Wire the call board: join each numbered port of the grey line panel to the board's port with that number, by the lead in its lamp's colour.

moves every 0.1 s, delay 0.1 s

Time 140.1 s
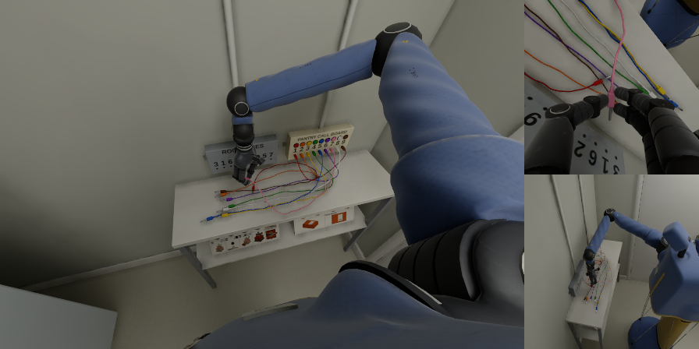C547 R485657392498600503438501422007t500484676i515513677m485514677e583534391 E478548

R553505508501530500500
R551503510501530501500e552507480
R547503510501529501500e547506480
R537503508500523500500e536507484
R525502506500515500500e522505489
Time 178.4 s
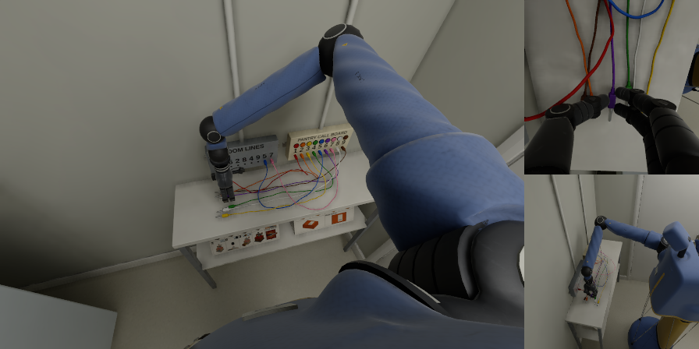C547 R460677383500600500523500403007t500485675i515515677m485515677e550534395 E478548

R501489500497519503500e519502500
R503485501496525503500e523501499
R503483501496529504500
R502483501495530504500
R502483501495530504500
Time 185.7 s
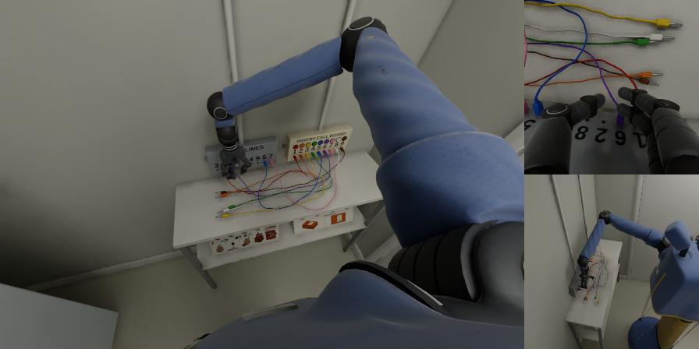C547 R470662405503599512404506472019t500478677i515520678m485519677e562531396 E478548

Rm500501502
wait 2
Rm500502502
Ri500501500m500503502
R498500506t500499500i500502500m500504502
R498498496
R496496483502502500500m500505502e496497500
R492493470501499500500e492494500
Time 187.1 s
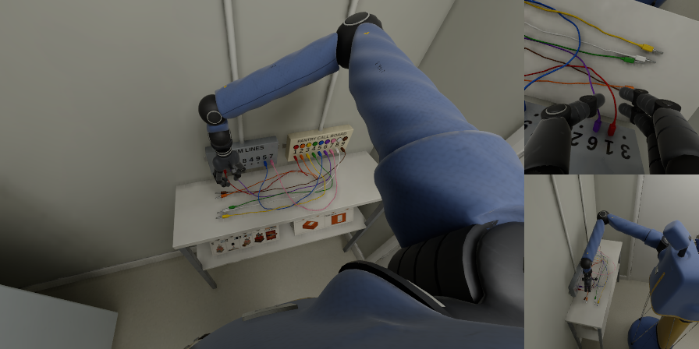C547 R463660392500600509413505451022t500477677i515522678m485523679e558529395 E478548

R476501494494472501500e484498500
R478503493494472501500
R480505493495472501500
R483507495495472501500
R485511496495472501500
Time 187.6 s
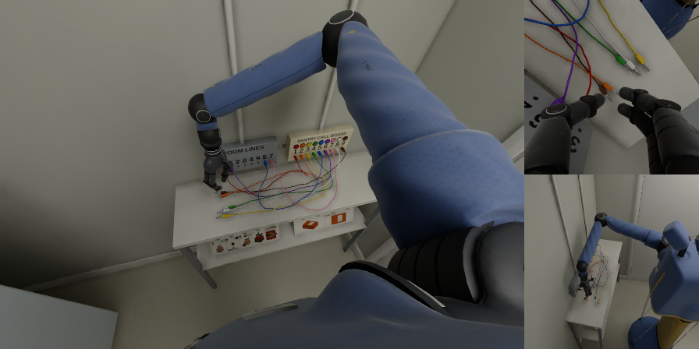C547 R452661389498600498449498414022t500477677i515522678m485522678e549528394 E478548

R487515496494472500500e479506500
R489518496494471500500e475505499
R491520497495471501500
R493522498495472501500
R495520498496476501500
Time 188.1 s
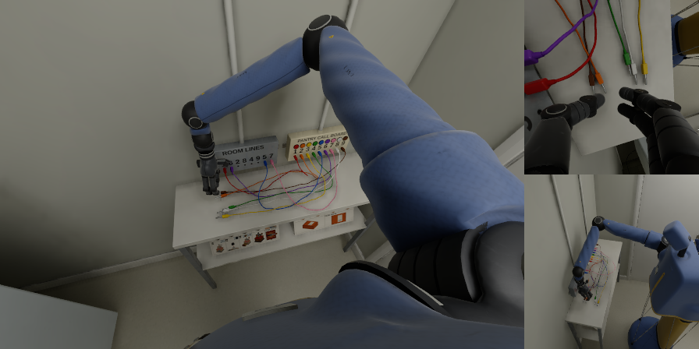C547 R446670387501599488499488401022t500477677i515522678m485522678e538530394 E478548

R496516498497481500500
R498509499498488500500
R499503498
hold
hold
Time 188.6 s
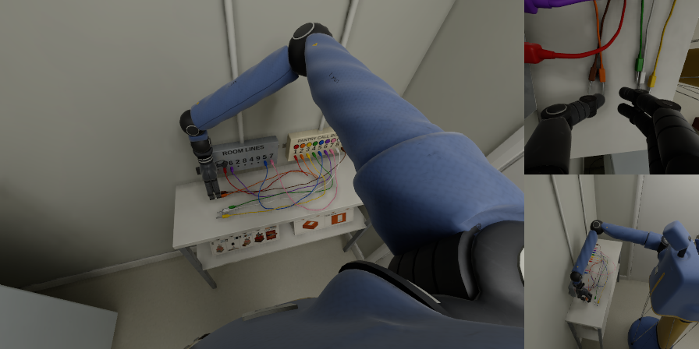C547 R444677387505598483528482406022t500477677i515522678m485522678e531533394 E478548

R500500500t500499500
R503507503i500501500m500501500
R507515505501501500500
R507517504
R504514502500501500500e500510501
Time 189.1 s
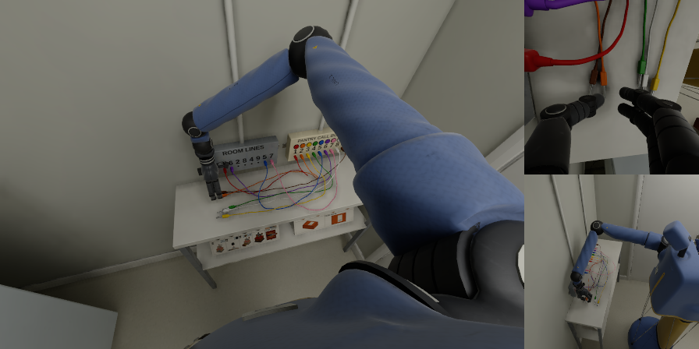C547 R446681388505598483527483405023t500476677i515522678m485522678e531536394 E478548

R501510500e496506500
R500507498e497507500
R501503495e499505500
R502501493
R502499491
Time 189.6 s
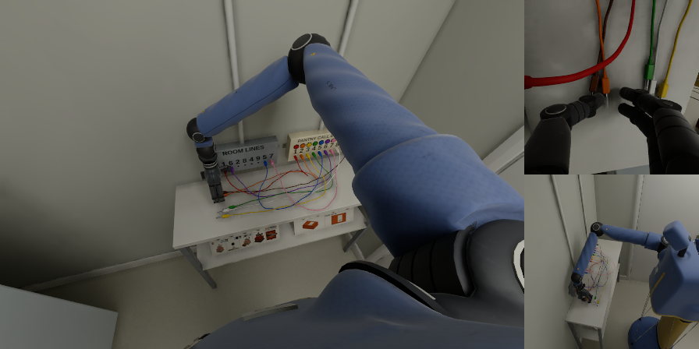C547 R447687388505598483526482405023t500477677i515522678m485522678e531539394 E478548

R502500489
R503499486
R504498484
R503494486
R502489490501500500500
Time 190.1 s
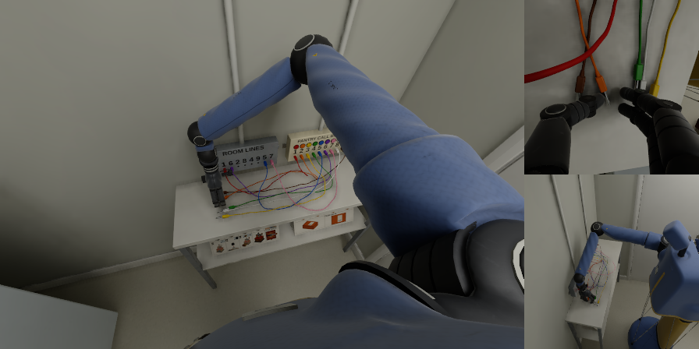C547 R449687383505598483526483405023t500477677i515522678m485522678e533539394 E478548

R502483499504500501500
R502480507508500502500
R503483513511500503500
R503489513511500503500
R502495507507500502500
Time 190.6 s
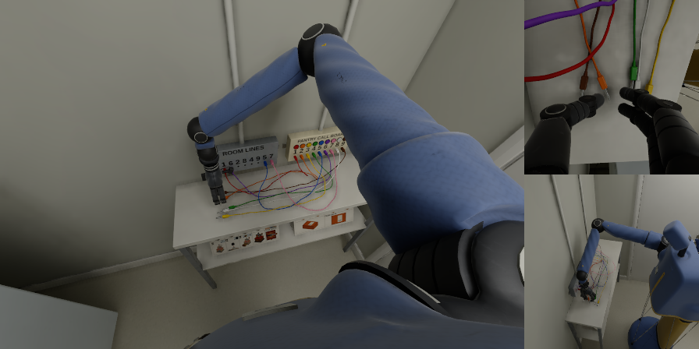C547 R450680384502600494526493404023t500477677i515522678m485523678e537533394 E478548

hold
R499499499501500500500
hold
R500499499500498500500t500503500i500497500m500497500
R502502500500491500500t500506498i500496499m500495499e499498500
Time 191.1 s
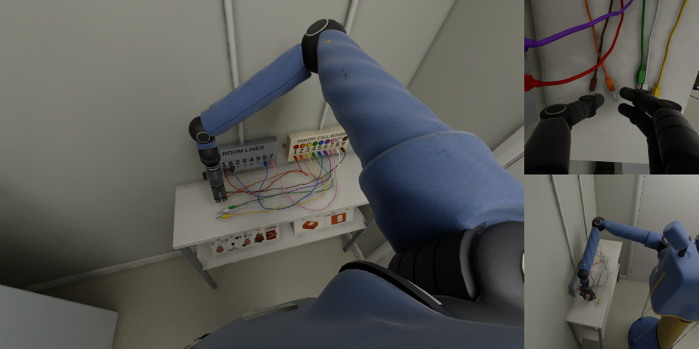C547 R451679386500600500526500404023t500477677i515522678m485523678e539532394 E478548

R504505502500484500500t500502500i500497500m500497500
R505506503500481500500t500507498i500495499m500495499
R506507503500480499500t500499501i500500501m500500501
R506507502500481500500e504509501
R504508501500483500500m500502500e508517502
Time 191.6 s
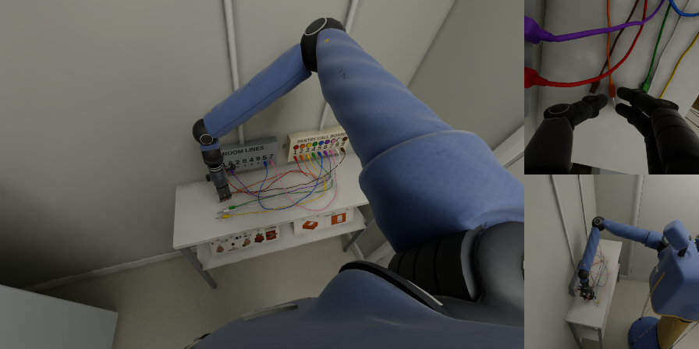C547 R453682388500600500551500414012t500483676i515518677m485517678e538531394 E478548

R503512500501490500500e506521502
R501515499501496500500e505525502
R500512499e507524502
R499507499e506522501
R500503498
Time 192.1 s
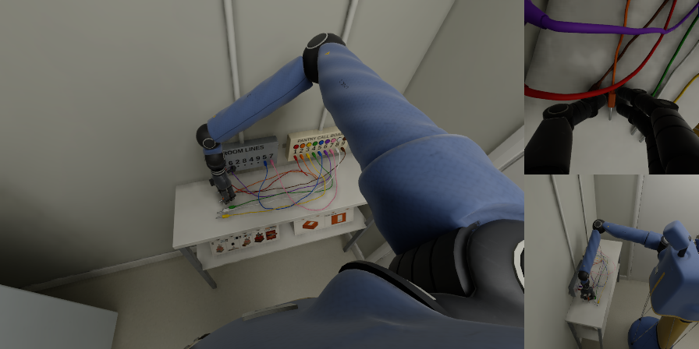C547 R454688389500600500564500423016t500480676i515519678m485519678e541540395 E478548

hold
Rt500498501
hold
Rt500503500i500496500m500497500
Rt500504500i500495500m500496500
Ri500495500
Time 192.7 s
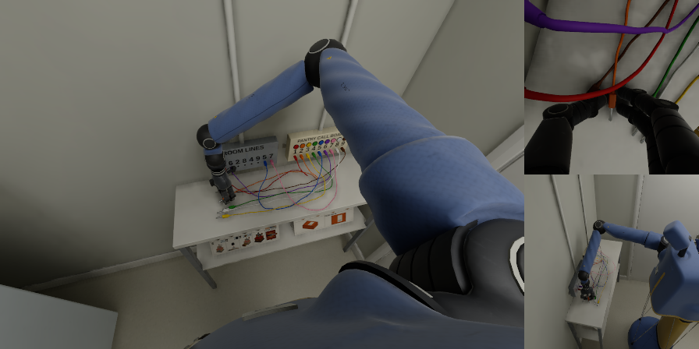C547 R454688389500600501564501423016t500481676i515519678m485519678e542542396 E478548

Rt500504500i500495500m500496500
Rt500499500i500500499m500496500
Rt500501500i500499500m500501500
Rt500508497i500494498m500496498
Rt500515494i500488496m500491496
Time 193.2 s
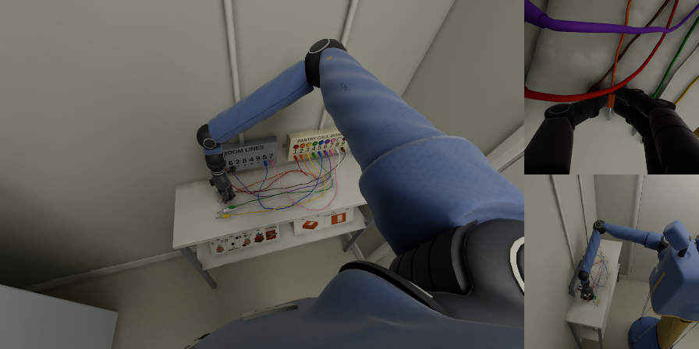C547 R454688389500600501564501423011t500482676i515515678m485515678e542542396 E478548

R500501498t500520491i500484493m500486494
R500495497
R501486496
R501476495500501500500t500515493i500486494m500488495
R502471496499503500500t500512495i500489496m500491497
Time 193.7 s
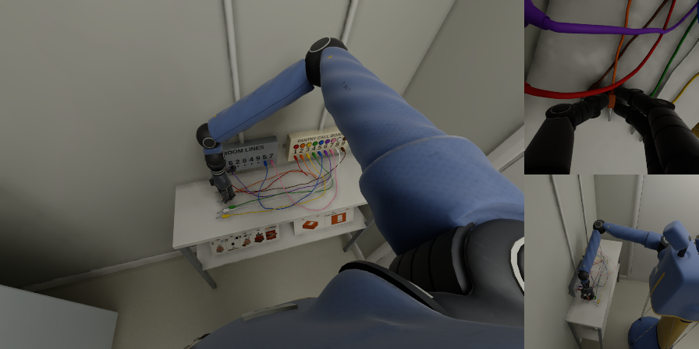C547 R455686388500600501564500423007t500485676i515514678m485514677e543541395 E478548

R503473497498513501500
R504479499496523501500t500513495i500488496m500490497e521497501
R505482501495528502500t500515494i500486495m500488496e523500500
R506482501495529502500t500517493i500485494m500487495
R506483500496528502500t500518492i500484493m500486494
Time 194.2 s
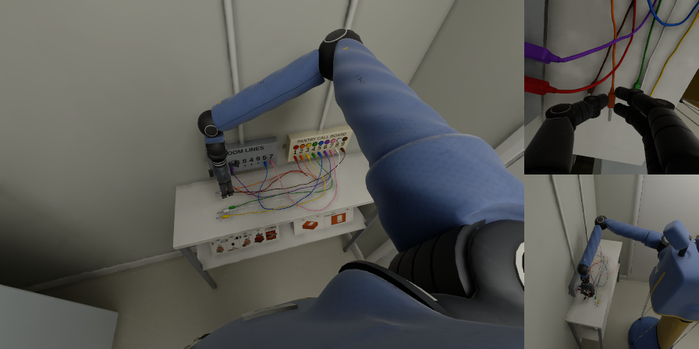C547 R456674388497600496540498409007t500484676i515514678m485514678e552537395 E478548

R506481501496528502500
R506482501496529502500
R507483500495529502500e530504498
R508485500495528503500e529504496
R510488500496528503500e531506496
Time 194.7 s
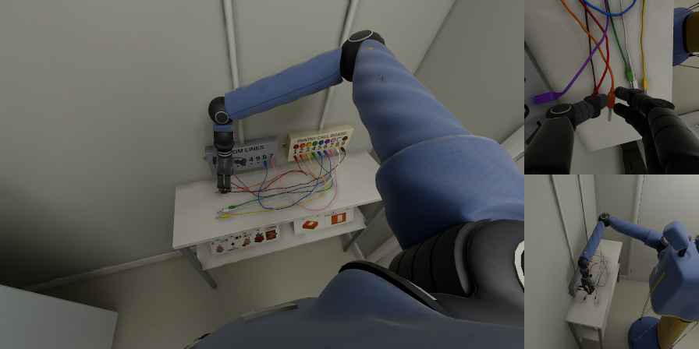C547 R460665389490599492489490401007t500484676i515514678m485514677e566538394 E478548

R512491499496528502500e531511495
R513492499495528502500e531510494
R515498498495529502500e533514493
R516496499496529503500e537509492
R517499497496528503500
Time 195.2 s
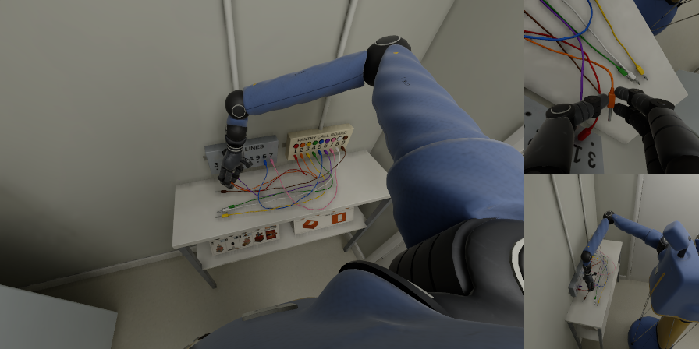C547 R466660389481598491442481421007t500484676i515514678m485514677e583541392 E478548

R518501497496528502500
R518502498496529502500
R516501500496528502500
R513501503496522502500
R508501503497516502500e518504493
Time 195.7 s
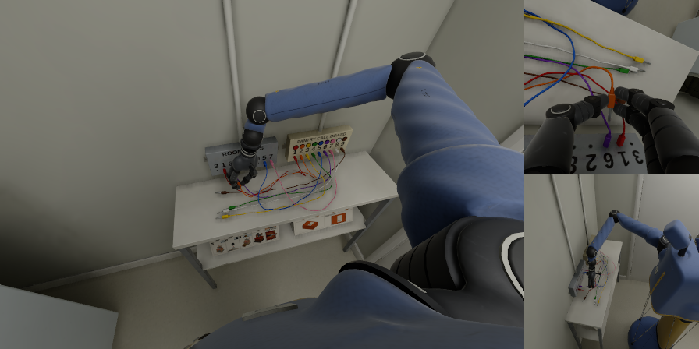C547 R475663389473596496411474462007t500484676i515514678m485514677e599548387 E478548

R503500501499509501500t500516493i500486494m500488495e510502496
Rt500512495i500489495m500491496
hold
Ri500489496
R500498499
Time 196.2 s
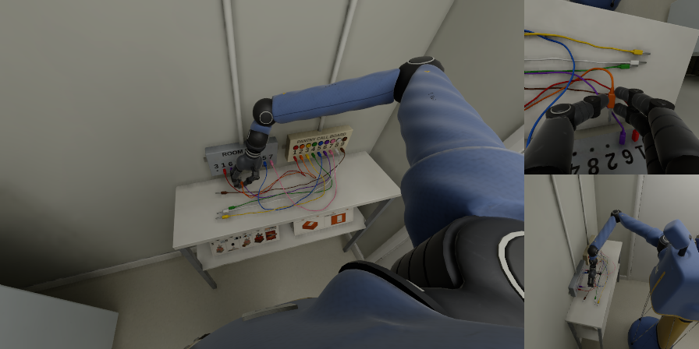C547 R477663390471596498407471476007t500484676i515514678m485514677e604550385 E478548

R500498501
R498498508500499500500
R495499516
R493499525500498500500
R492499530500497500500
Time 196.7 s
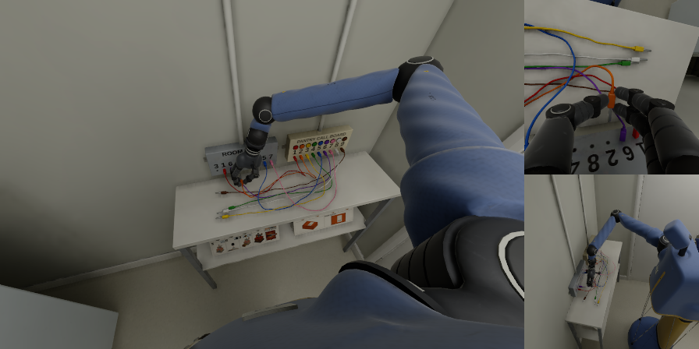C547 R476663394471596498408471475007t500484676i515514678m485514677e602549386 E478548

R493498527e490497504
R494499519
R496498513
R497498509
R498498506
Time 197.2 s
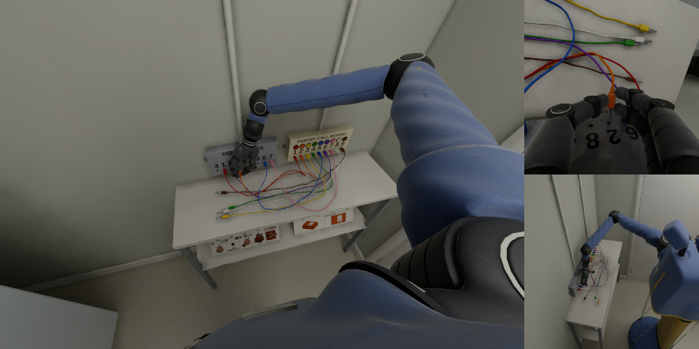C547 R474663406471596496408471473007t500484676i515514678m485514677e598548387 E478548

R498499504
Rt500513495i500488495m500490496
Rt500512495
hold
hold
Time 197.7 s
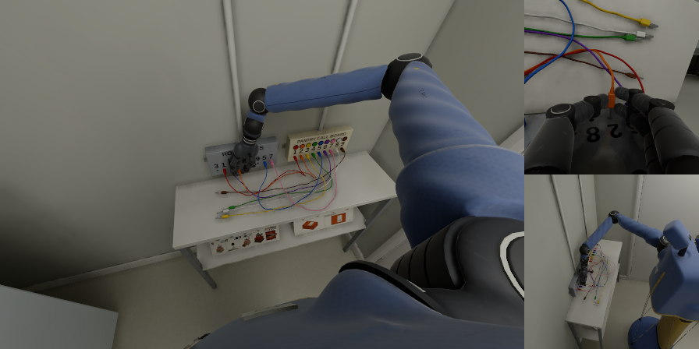C547 R473663409471596497408471473007t500484676i515514678m485514677e597548387 E478548

R498497503
R497497506
R497497508
R497497508t500513494
R497497507t500515493i500487494m500488495
Rt500517493i500485494m500487495
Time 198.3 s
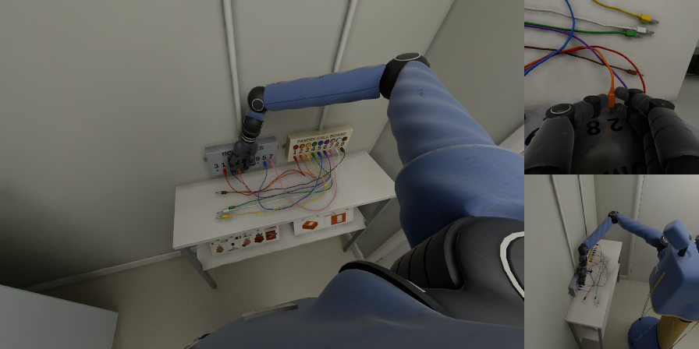C547 R472663412471596496408471473007t500484676i515514678m485514677e595548388 E478548

Rt500518492i500484493m500486494
hold
Rt500514494i500488495m500490496
Rt500505499i500496499m500497499
Rt500499500i500501500m500501500
Rt500498500i500502500m500502500
Rt500497500i500503500m500503500
Rm500503500
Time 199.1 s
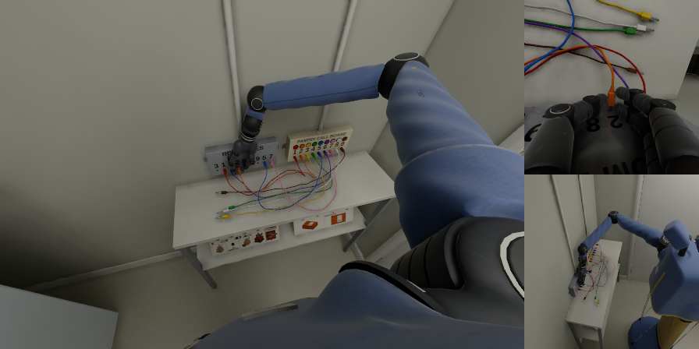C547 R472663413471596497408471473011t500482677i515516678m485515678e595548388 E478548

Ri500502500m500504500
Rt500499499
Rm500504500
hold
R499497498m500504501
R501493496
R504490492
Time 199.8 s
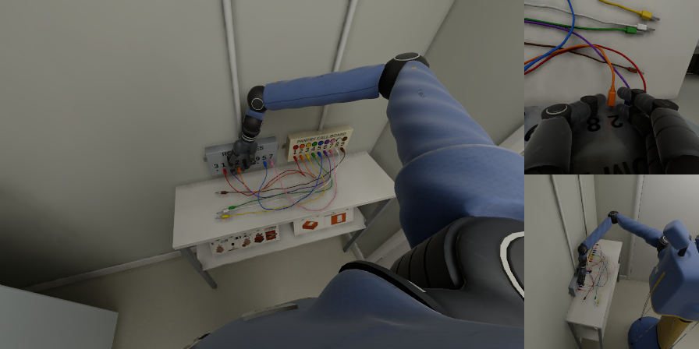C547 R472663413471596497408471473016t500480676i515518678m485518677e595548388 E478548

R506490486502501495500i500501500
R507493481505502489500t500500501m500499500e483484506
R506495479507502485500t500499501
R506497479508502483500i500501500m500499500
R506499480508502482500m500500501
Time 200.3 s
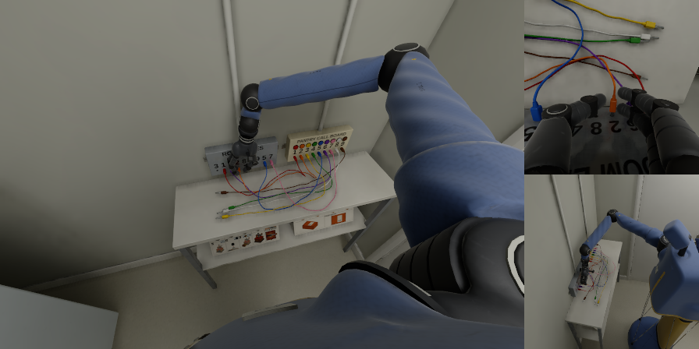C547 R475659406482598503405484474018t500479676i515519678m485520678e590542390 E478548

R507501482508502483500e451479510
R506507490505501489500e464480506
R505513498e484490502
R503510505e496502500
R500502509e500502500
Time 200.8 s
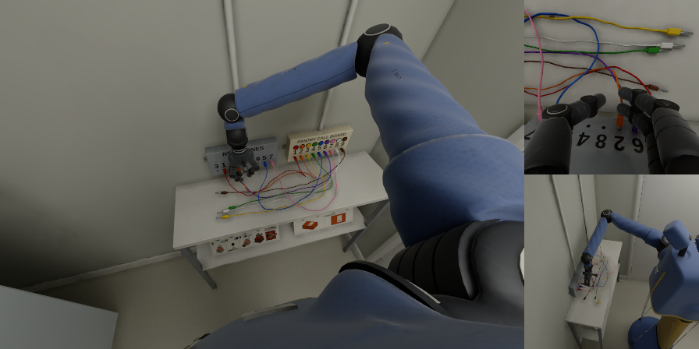C547 R480662401504599513403507475019t500479677i515520678m485520679e574534393 E478548

R499499510e497503501
R497498511e497501501
R495498514m500499499
R495499516m500499499
R495499519
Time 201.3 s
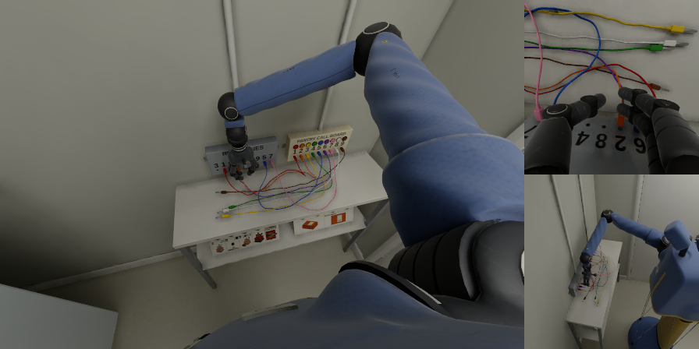C547 R479662404504599512404507474018t500479677i515520678m485519678e572533395 E478548

R496500517502502500500
Rm500501502
hold
hold
Rm500500502
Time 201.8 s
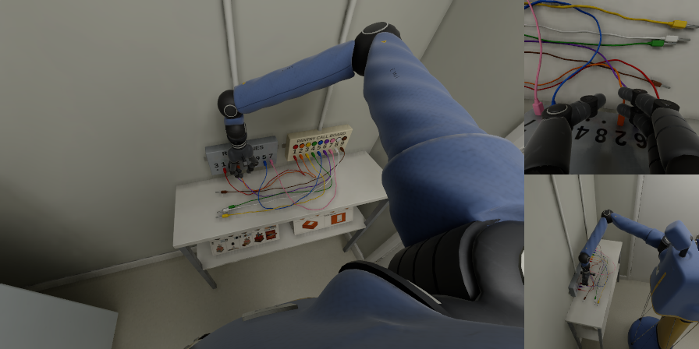C547 R478662407504599511404507472019t500479677i515520678m485520677e571534395 E478548

R497500511t500495500i500505500m500505502
R497499502t500491500i500509500m500511502
R496497491m500513502
R492494476503502501500m500514502
R485492463503498504500m500514503e498498500
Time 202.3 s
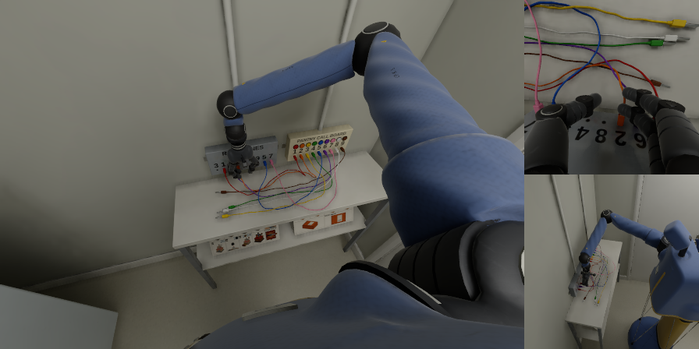C547 R478661404504599513404507474031t500471677i515528678m485521677e571533394 E478548

R469492463504492509500m500510502e501502500
R455496471506486515500m500499499e507512500
R451504480507482519500m500495499e517523499
R454512486507481520500m500495499
R465526489507481520500
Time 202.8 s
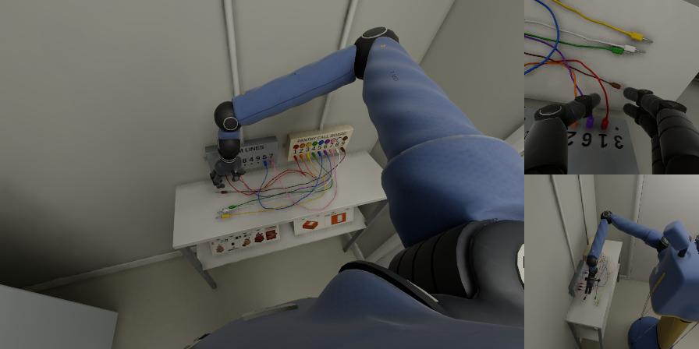C547 R459661390479595520411490455037t500470677i515529678m485531679e572536394 E478548

R476534492507482520500
R489533496505486516500e547548488
R497525499504490512500e537534488
R499514499
R500506499501498503500
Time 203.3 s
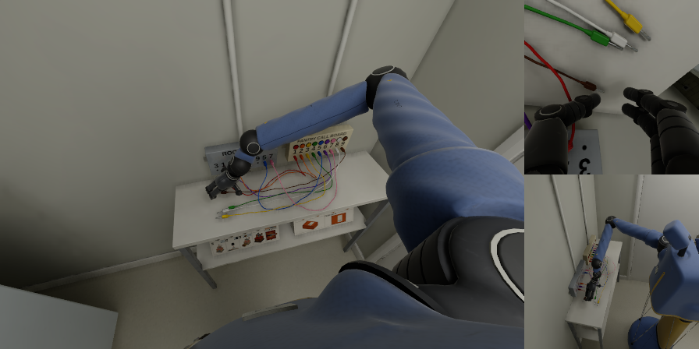C547 R449675387451585520430475433036t500470677i515529678m485529678e587557390 E478548

hold
hold
hold
hold
hold
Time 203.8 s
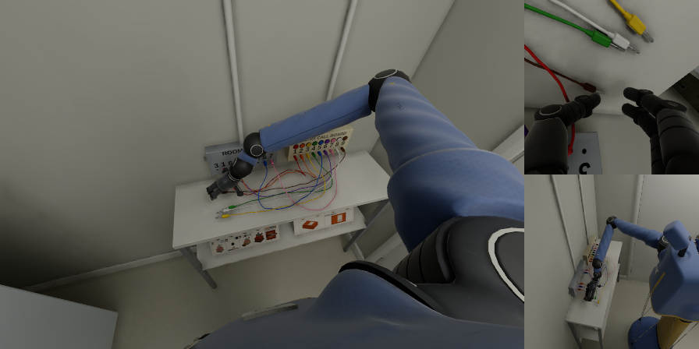C547 R449676388449584520431474433036t500470677i515529678m485529678e590559389 E478548

R500499499
hold
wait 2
R500505503
R499510508
R499514514
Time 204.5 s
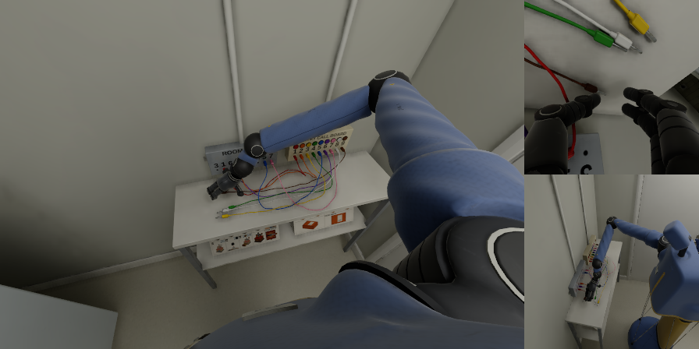C547 R449677389449584520431474433036t500470677i515529678m485529678e590559389 E478548

R498514517
R498511517501500501500
R497507515
R498507511e498503500
R498508506
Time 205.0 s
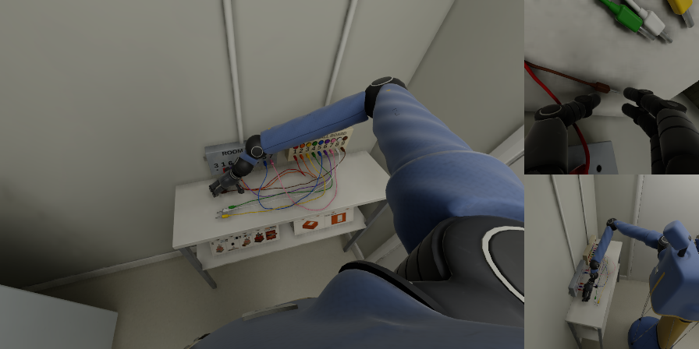C547 R449684397449583520431474433036t500470677i515529678m485529678e590564389 E478548

R499508503
R499507500
R500506497
R500505493t500497502
R500505487t500496502
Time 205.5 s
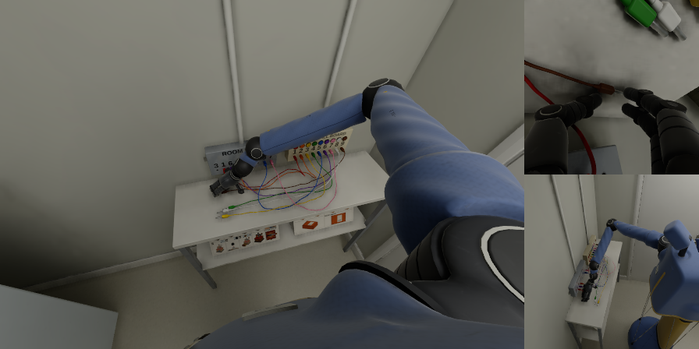C547 R448686400449583522431475433034t500473675i515529678m485529678e588565389 E478548

R501505482t500495502
R502505478
R503505477498500500500t500494502
R503504477e503503499
R503501479498499500500t500494503
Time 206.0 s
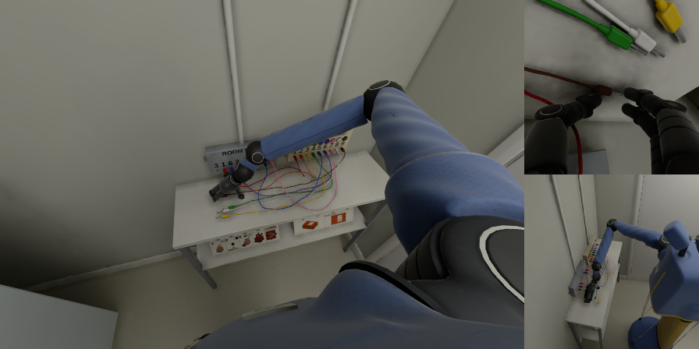C547 R449686392449583522431475432034t500472676i515529678m485529678e590566389 E478548

R503493483498497498500t500494503
R503485486499493495500t500494502
R503482482500486490500t500498500
R504484474500479485500t500502499e471467511
R504487473500476482500t500504499e460466512
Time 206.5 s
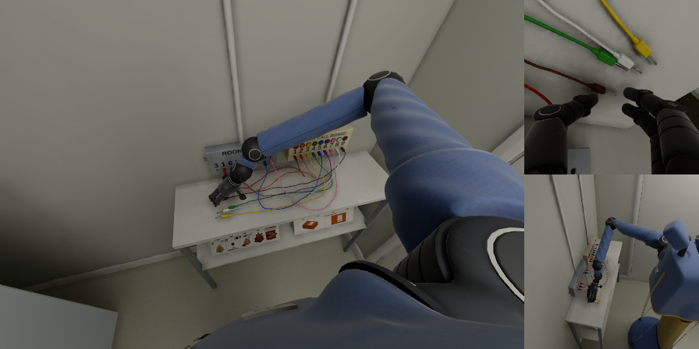C547 R451681382455588515439482423040t500466678i515529678m485529678e587560390 E478548

R504489476501475482500t500503499e455465511
R500492490501475482500t500502499
R497495506501476481500
R492496521501476481500
R491499526501476482500
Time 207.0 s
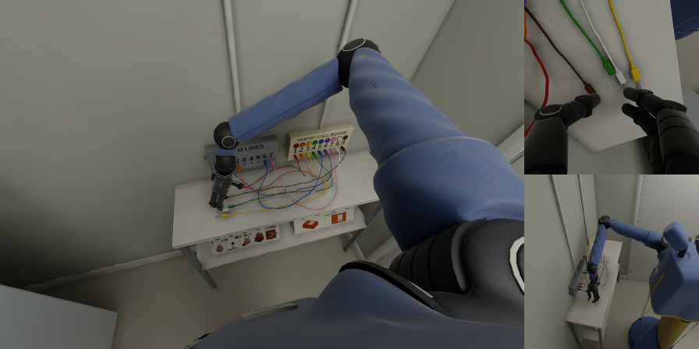C547 R453677378480598502476497403036t500470677i515529678m485529678e564542395 E478548

R491499524501480485500
R493498517501486489500
R497498509501492494500
hold
hold
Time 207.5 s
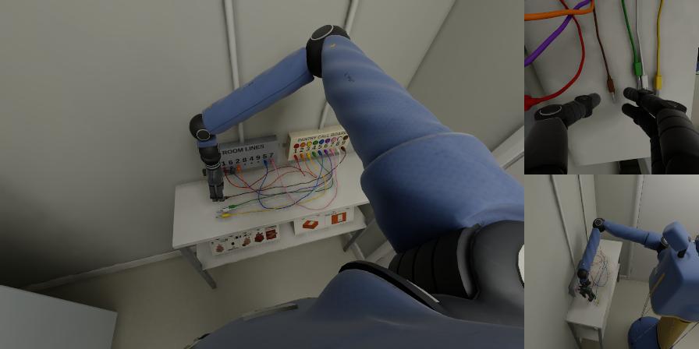C547 R451677387499600500502500400036t500470677i515529678m485529678e542535395 E478548

hold
hold
hold
R498499498
hold
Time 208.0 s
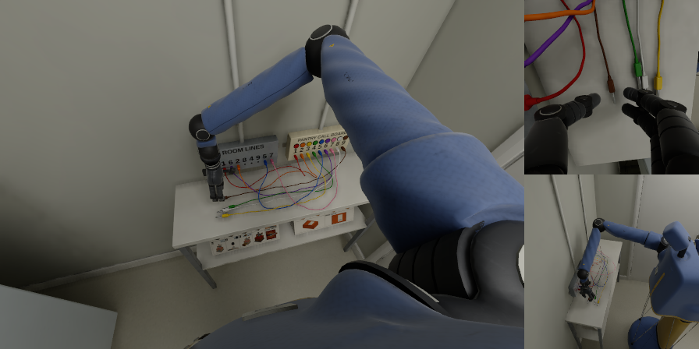C547 R450677387499600500502500400036t500470677i515529678m485529678e541535395 E478548

R499499498
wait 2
Rt500505500i500495500m500494500
hold
Rt500505500i500495500m500494500
Rt500505500i500495500m500494500
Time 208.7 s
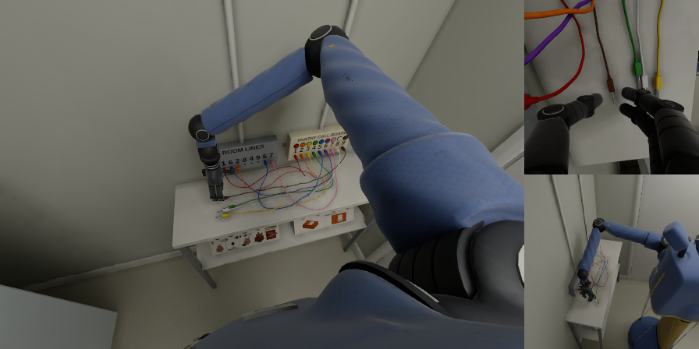C547 R450677387499600500502500400028t500474677i515525678m485524678e541535395 E478548

Rt500502500i500499500m500499500
Rt500507498i500494498m500494498
Rt500502500i500497500m500498500
Rt500506498i500495499m500494498
Rt500512496i500491497m500490497
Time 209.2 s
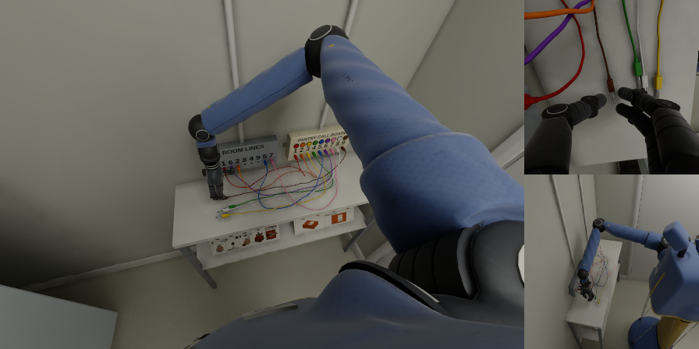C547 R450677387499600500502500400016t500480676i515519678m485518678e541535395 E478548

Rt500499501i500500501m500501501
R502502499500496499500
R507507501500490499500t500492503i500505502m500506502
R509511501500486499500
R509513501500487500500
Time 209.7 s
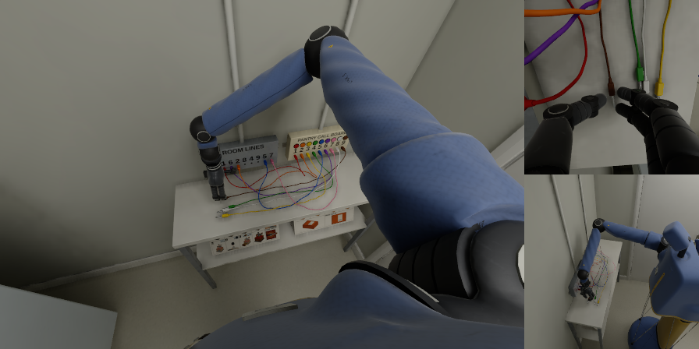C547 R452680388500600500512500401016t500480677i515519678m485518678e541535395 E478548

R506514500500491500500
R502514500500496500500
R500511499
R499508499
R500504499
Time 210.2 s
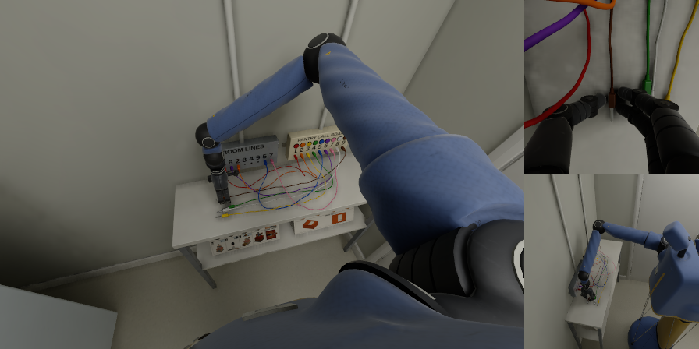C547 R454687388501600500522500403017t500480676i515519678m485519678e541539395 E478548

R500503498
hold
Rm500501500
hold
Rt500504500i500495500m500496500
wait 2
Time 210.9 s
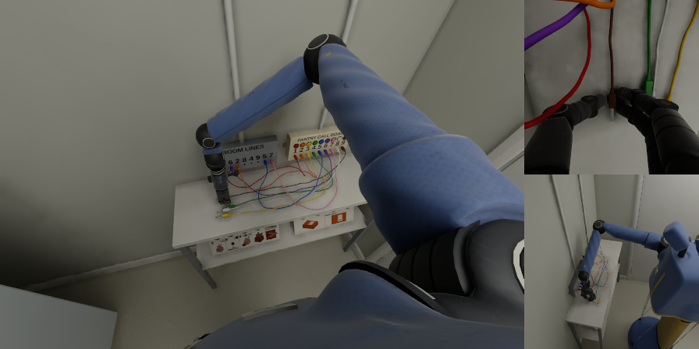C547 R454687388500600500522500403014t500481676i515517678m485518678e541540396 E478548

Rt500504500i500495500m500496500
Rt500499500i500495500m500496500
Rt500501500i500499500m500499500
Rt500508497i500495498m500495498
Rt500516494i500491496m500491496
Rt500521491i500486494m500487494
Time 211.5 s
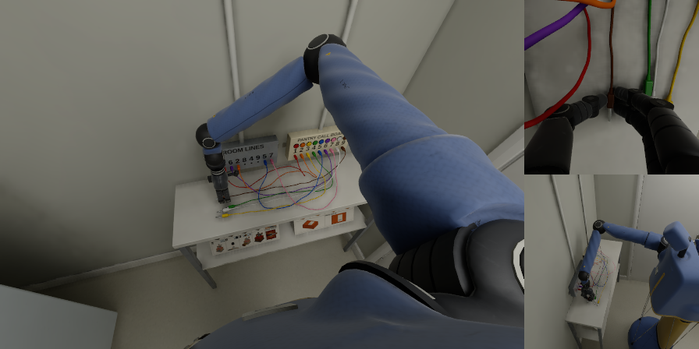C547 R454687388500600500522500403009t500482676i515513678m485514678e541539396 E478548

Rt500519492i500486494
R500498497m500486495
R500491497i500485494
R501482497t500516493i500487494m500488495e502487499
R503473496t500512495i500490496m500491496
